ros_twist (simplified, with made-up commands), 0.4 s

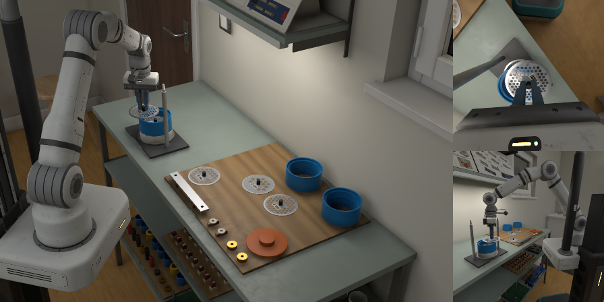R 60 588 151, -1 0 -100, -99 -16 1, 11. Base. Camera 764 -1030 1099, -20 81 -54, 97 25 0

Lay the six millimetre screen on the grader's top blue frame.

twist: {linear: {x: 0.050, y: 0.061, z: -0.061}, angular: {x: 0.00, y: 0.00, z: 0.00}}
gripper: {position: 0.000}
cmd_vel: {linear: {x: 0.000, y: 0.000}, angular: {z: 0.000}}
